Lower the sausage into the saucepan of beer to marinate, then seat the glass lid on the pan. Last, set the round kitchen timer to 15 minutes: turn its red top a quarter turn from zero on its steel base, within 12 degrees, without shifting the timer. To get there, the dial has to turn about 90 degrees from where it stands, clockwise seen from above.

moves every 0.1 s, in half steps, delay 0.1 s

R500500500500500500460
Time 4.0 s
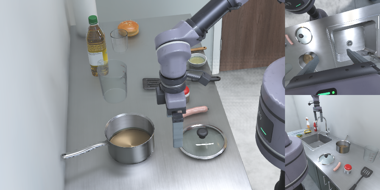C540 R514729484500600500509500400110e579632519

R502504507500500500460
R505512521500498500460
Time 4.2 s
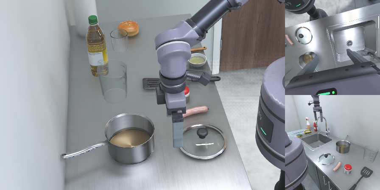C540 R514729484500600500509500400110e579632519

R509524544500498500460
R515536568500498500500
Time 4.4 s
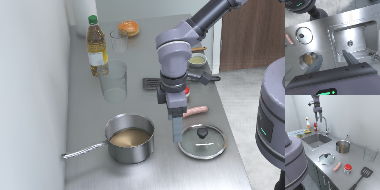C540 R515731487500600500510500400070e579631520

R517544584500496500500
R519548591500496500500
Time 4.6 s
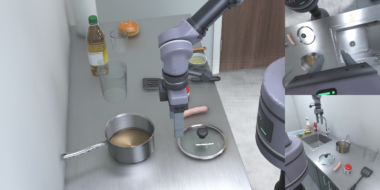C540 R516736495500600499511499401060e580630523

R520548593502496501500
R520550593503494499500
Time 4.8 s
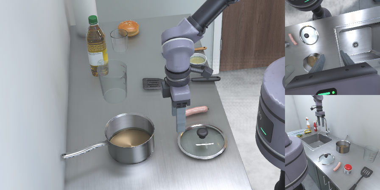C540 R518740503500600499512499401060e581628527

R520550593
R518550593502496501500
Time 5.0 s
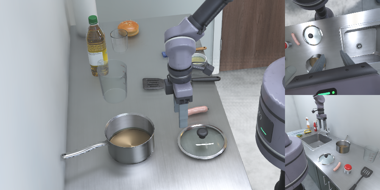C540 R521747515500600499515499401060e580628530

R518548593502494501500
R520548593
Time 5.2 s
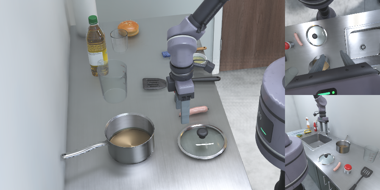C540 R522751523500600499516499401060e579628534

R520550593502496501500
R519552595502496501500
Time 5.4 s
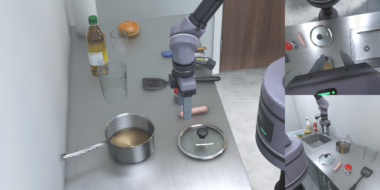C540 R525758535500600499518499402060e577629538

R518550593502496501500
R518550593504494500500
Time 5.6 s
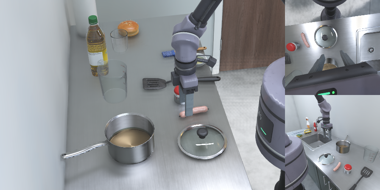C540 R527763546500600498520498402060e575630543

R518552593
R518554593502496501500
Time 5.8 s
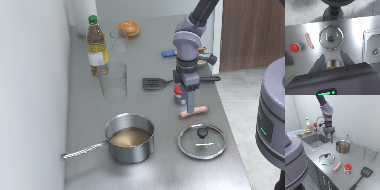C540 R529769556500600499522499402060e572633549

R518556593502494501500
R519558591
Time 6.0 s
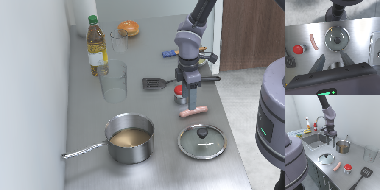C540 R531775565500600498523498403060e569636555

R518560588504496501500
R516562586504494501500
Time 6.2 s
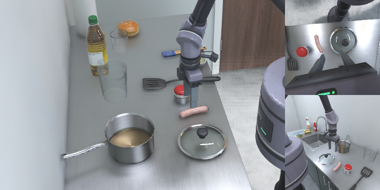C540 R533781575500600499525499403060e566640562

R516562581
R512562573502496501500
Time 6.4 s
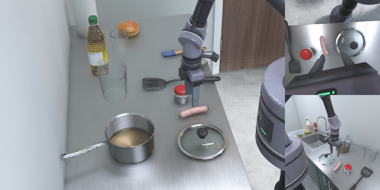C540 R535788584500600499527499404060e564645569

R511550556
R507534537504498500500
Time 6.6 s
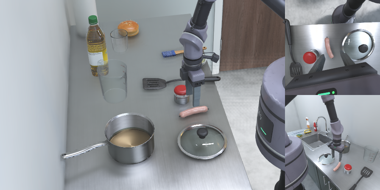C540 R536793590500600499528499404060e562651576

R503518520
R500508506
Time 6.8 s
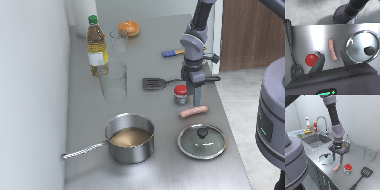C540 R537797594500600499528499404060e561654580

hold
hold
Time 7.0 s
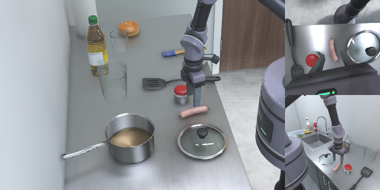C540 R537798595500600500529500404060e561655580

R500502500
R500514500
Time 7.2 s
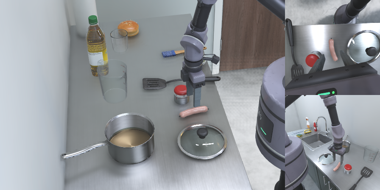C540 R537798595500600500529500404060e561655580

R499530502
R497546501
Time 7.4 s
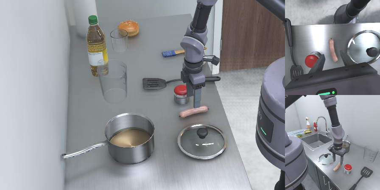C540 R537799595500600500529500404060e560656581

R500556500
R501552498499498502500
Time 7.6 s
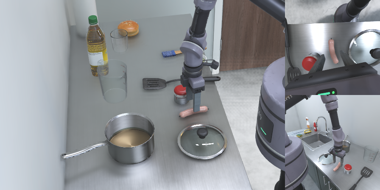C540 R537806595501600500529500404060e558660582

R500542500
R500526500
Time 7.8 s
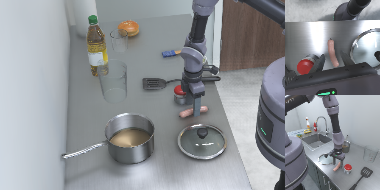C540 R537810595500600500529500404060e556666583

R500514500
hold
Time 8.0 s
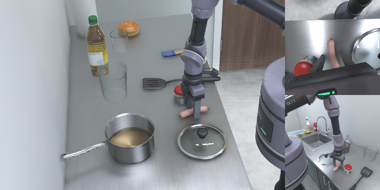C540 R537814595500600500529500404060e555668584

hold
R500500500
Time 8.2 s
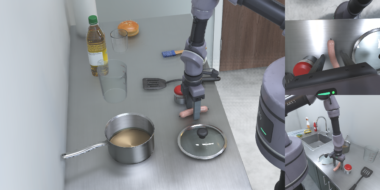C540 R537814595500600500529500404060e555669584

R500500500500500500460
hold
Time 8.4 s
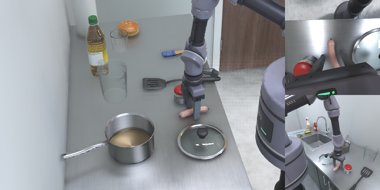C540 R537814595500600500529500404060e555669584

hold
hold
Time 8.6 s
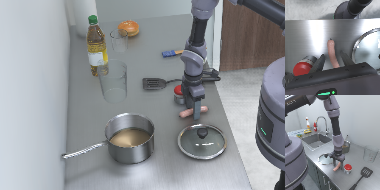C540 R537814595500600500529500404060e555669584

hold
hold
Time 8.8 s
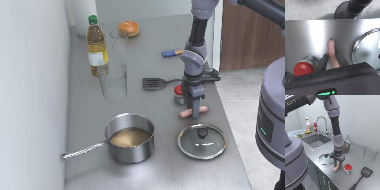C540 R537814595500600500529500404029e555669584

hold
hold
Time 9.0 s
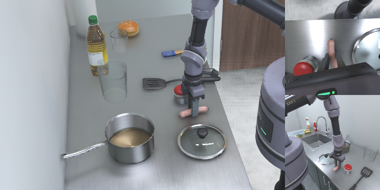C540 R537814595500600500529500404025e555669584

R500500500500500500494
hold
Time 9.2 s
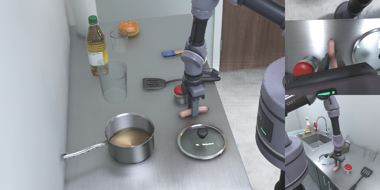C540 R537814595500600500529500404025e555669584

hold
R500486500
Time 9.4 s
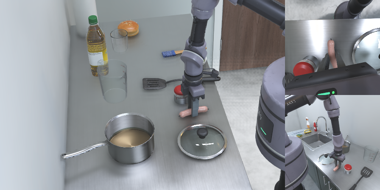C540 R537814595500600500529500404024e555669584

R499468497
R492444493500504500500
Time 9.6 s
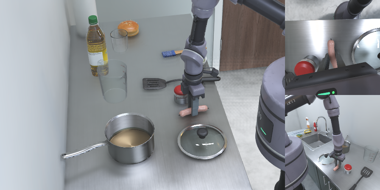C540 R537812595500600500529500404024e555668584

R480424486501506498500
R466418476499508497500
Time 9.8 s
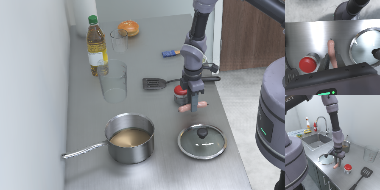C540 R536807594499600500528501404024e557663582

R453422467498510499500
R440432460498512499500
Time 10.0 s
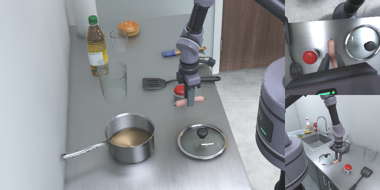C540 R532796591500600501524501403024e559656578

R434440453498512499500
R429452449498512499500
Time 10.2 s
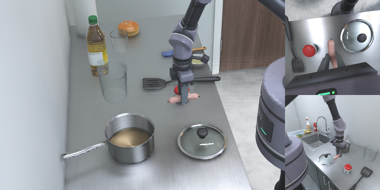C540 R527791588500600501521501402024e560651572

R424464447498514499500
R418476445499512502500
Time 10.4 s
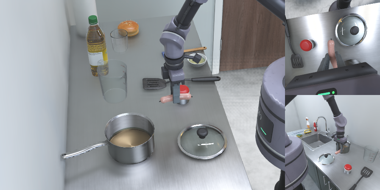C540 R519785582500600500517500401024e559650567

R417486442499512502500
R418496441499512502500
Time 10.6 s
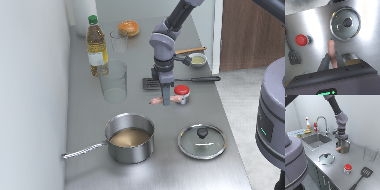C540 R509782575501600501511501401024e557651562

R418502441499512502500
R417506442499512502500
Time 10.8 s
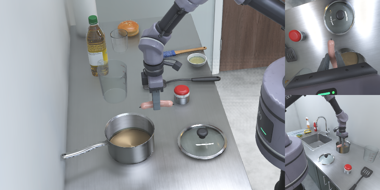C540 R500782569501600501506501400024e553654558

R417508442497512501500
R423510445497512501492
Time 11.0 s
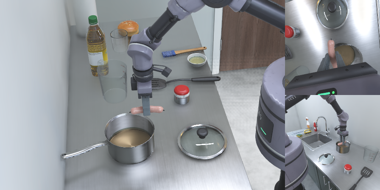C540 R491782563501600501501501400024e549659554

R431512452499510504500
R449510465500506504500
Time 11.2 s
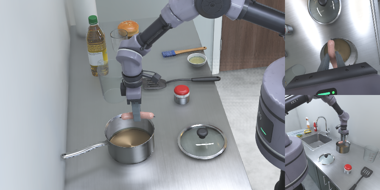C540 R483783557502600500497500400024e546665551

R468508477499504502500
R485504490
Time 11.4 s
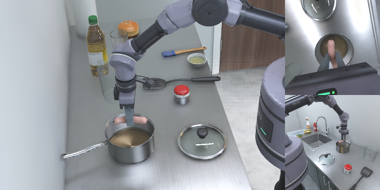C540 R478784553501600500495500400024e543670549

hold
hold
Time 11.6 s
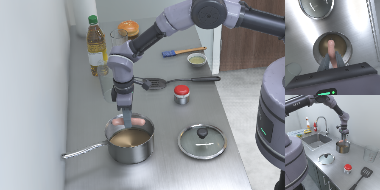C540 R477785553501600500494500400024e542672548

hold
hold
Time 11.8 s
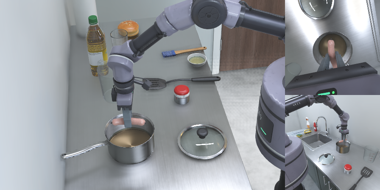C540 R477785553500600500494500400024e543672548

hold
R500514500
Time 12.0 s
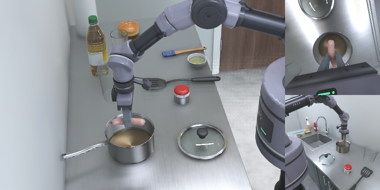C540 R477785553500600500494500400024e543672548

R500530500
R500552500
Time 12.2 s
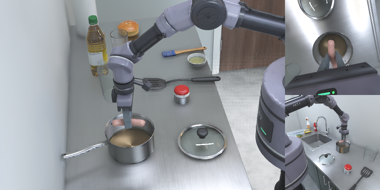C540 R477787553501600500494500400024e542672548

R500568500
R500572500
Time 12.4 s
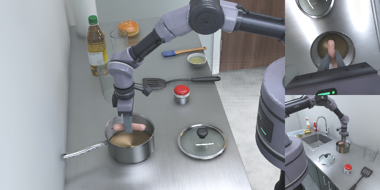C540 R477793553501600500494500400024e541676548

R500564500
R500554500
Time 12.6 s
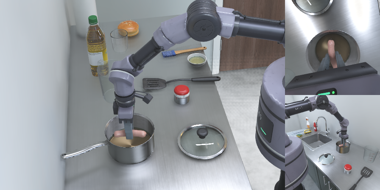C540 R477801553501600500495500400024e539682548

R500546500
R500538500
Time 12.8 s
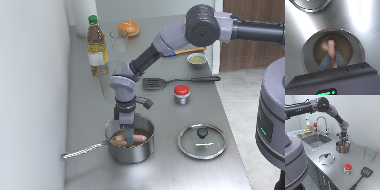C540 R477807553501600500494500400024e538687549

R500530500
R500520500
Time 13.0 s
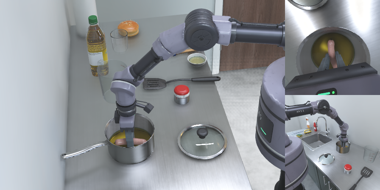C540 R477810553501600500494500400024e538690549

R500512500499500502522
R498506499
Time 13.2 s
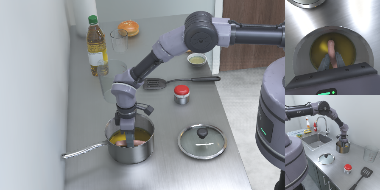C540 R477812553501600500494500400024e538692549

hold
hold
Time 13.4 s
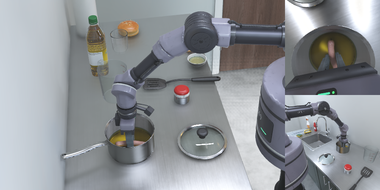C540 R477813553500600500494500400025e538693549

hold
hold
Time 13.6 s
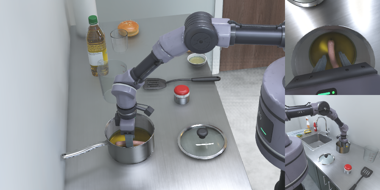C540 R477813553500600500494500400046e538693549

hold
hold
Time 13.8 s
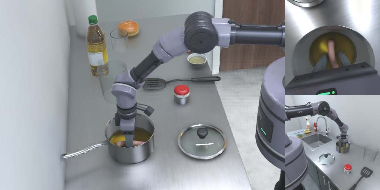C540 R477813553500600499494499400046e538693549

R500486500
R500468500500500500529
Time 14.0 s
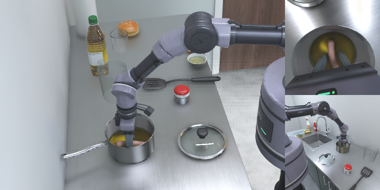C540 R477813553500600499494499400046e538693549

R502442501
R502420501
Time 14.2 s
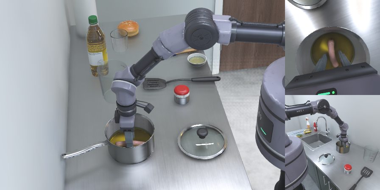C540 R477808553500600500494499400046e538690549

R506406500
R517406500501500498500
